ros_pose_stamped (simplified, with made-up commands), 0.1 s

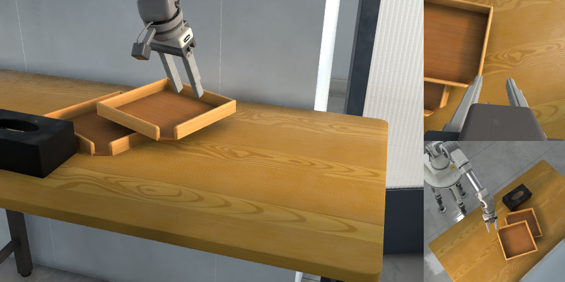R 700 -43 159, 37 -14 -92, -31 -95 2, 40. Camera -216 -377 537, 85 26 -45, 30 -95 1
pose: {position: {x: 0.7003, y: -0.0428, z: 0.1588}, orientation: {x: 0.968, y: -0.152, z: 0.198, w: 0.041}}
gripper: {position: 0.0400}

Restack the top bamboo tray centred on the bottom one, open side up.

pose: {position: {x: 0.7425, y: -0.0328, z: 0.1314}, orientation: {x: 0.954, y: -0.181, z: 0.235, w: 0.051}}
